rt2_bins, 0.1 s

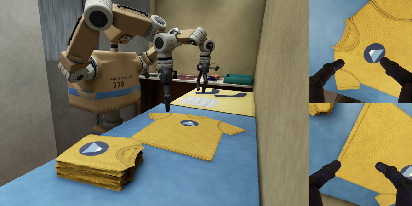R 437 -177 975, 5 6 -100, -46 89 3, 62, tips 0 -44 146, 0 35 147. L 476 206 983, -4 -8 -100, 56 -83 5, 63, tips 0 43 146, 0 -37 147. Base. Camera 720 -834 1169, -44 86 -26, 89 46 2

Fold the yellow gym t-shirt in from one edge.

0 133 127 123 129 127 140 150 128 132 128 128 128 128 132 129 121 126 129 141 151 128 124 128 128 128 128 128 128 128
